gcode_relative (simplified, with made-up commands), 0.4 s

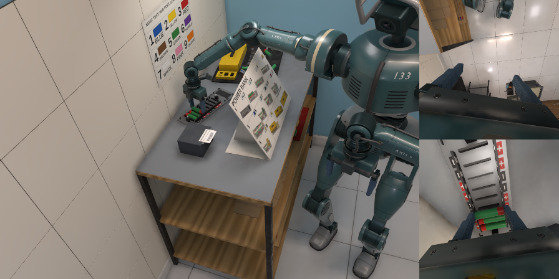R 241 -734 42, 1 0 -100, 1 100 0, 64. L 411 67 223, 0 0 -100, 0 100 0, 110. Base. Camera 1099 274 1044, -49 -55 -68, -66 74 -13

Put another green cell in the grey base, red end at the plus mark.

T1 G91 G1 X0.3 Y0.0 Z-7.2 A0.0 B0.0 C0.0 S58.0
